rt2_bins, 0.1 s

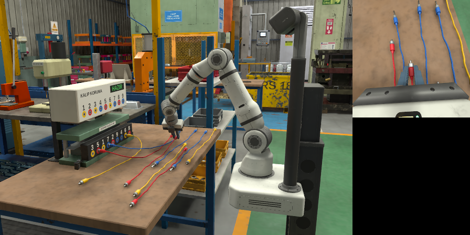R 506 -220 892, -3 -54 -84, -100 6 0, 14. Base. Camera 54 1419 1381, 26 -94 -22, -96 -26 -1

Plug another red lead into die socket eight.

0 133 130 137 128 128 136 255 128 128 128
